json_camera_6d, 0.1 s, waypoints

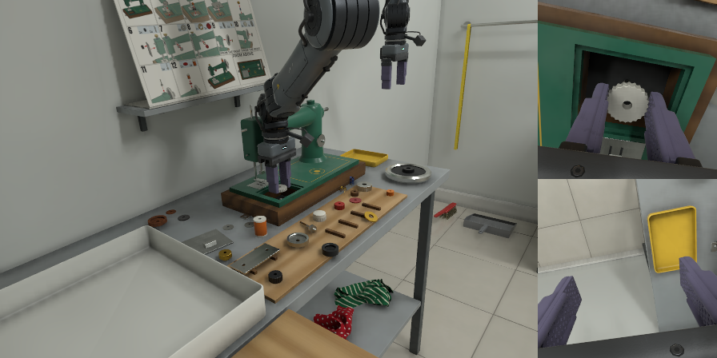R 416 -320 1263, 7 93 36, -68 31 -66, 94. L 28 16 1001, 8 93 36, -67 32 -67, 37. Base. Camera 449, -7 -93 -36
{"right": {"position": [0.416, -0.320, 1.263], "rotation": [0.729, 0.198, -0.656, -0.681, 0.312, -0.663], "gripper": 0.094}, "left": {"position": [0.028, 0.016, 1.001], "rotation": [0.737, 0.192, -0.647, -0.671, 0.319, -0.670], "gripper": 0.037}, "base": [0.000, 0.000, 0.000]}

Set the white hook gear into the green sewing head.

{"right": {"position": [0.417, -0.321, 1.262], "rotation": [0.728, 0.187, -0.660, -0.681, 0.314, -0.662], "gripper": 0.094}, "left": {"position": [0.031, 0.040, 1.010], "rotation": [0.737, 0.194, -0.647, -0.671, 0.319, -0.669], "gripper": 0.031}, "base": [0.000, -0.001, 0.000]}
